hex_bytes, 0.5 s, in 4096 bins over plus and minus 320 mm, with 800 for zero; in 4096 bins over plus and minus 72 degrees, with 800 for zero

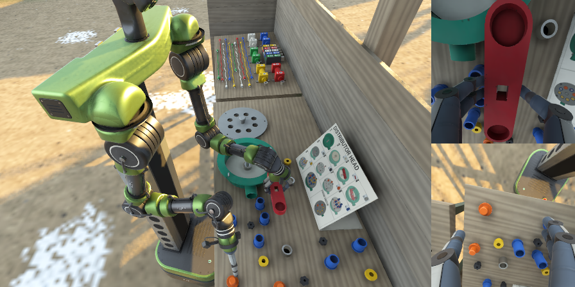R -16 904 312, 0 100 -1, -29 1 96, 126, tips 0 -75 146, 12 74 147, -12 74 147. L 211 934 590, 0 100 -1, 100 0 -1, 47, tips 0 31 144, 12 -33 146, -12 -33 146. Base. Camera 1888, -5 72 69, 100 7 0

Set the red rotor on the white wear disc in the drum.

7FF8027FF800800800000800800800800800800800800800ADA69F7E3800800800BE2800800800800800800800800800800800800
